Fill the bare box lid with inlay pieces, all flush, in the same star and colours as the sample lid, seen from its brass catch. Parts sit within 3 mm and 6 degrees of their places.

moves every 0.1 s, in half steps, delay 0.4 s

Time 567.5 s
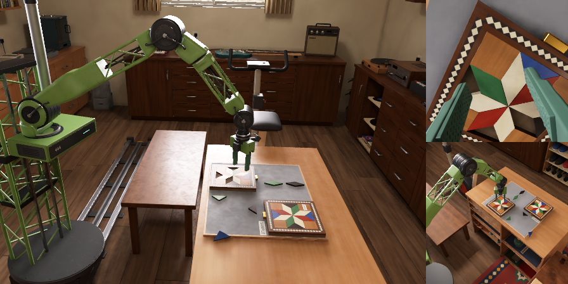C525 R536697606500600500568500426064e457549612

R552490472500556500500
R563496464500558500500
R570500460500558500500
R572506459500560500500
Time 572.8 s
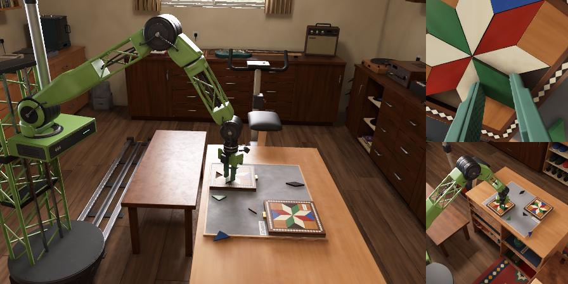C525 R523704587500600500567500426030e455548598

hold
hold
R500490500
R501480494500502500500
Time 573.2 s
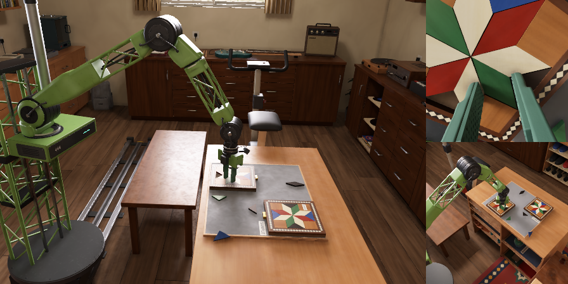C525 R523704587500600500567500426034e455548598

R497476470500504500500
R494480444500508500505
R489482417500512500500
R488484400500514500500
R488490393500514500500
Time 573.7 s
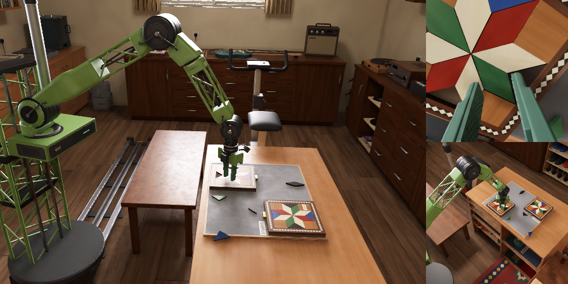C525 R522700584500600500566500425034e453545597

R488492393503514500500
R486494394510514503500
R485496395515514503500
R485500400520516502500
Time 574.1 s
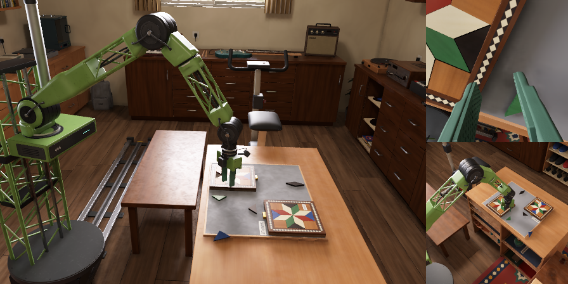C525 R520697564500600500559500419039e449544583

R485500400520516502500
R487500399520514502500
R487500399521514501500
R489504397520514500500
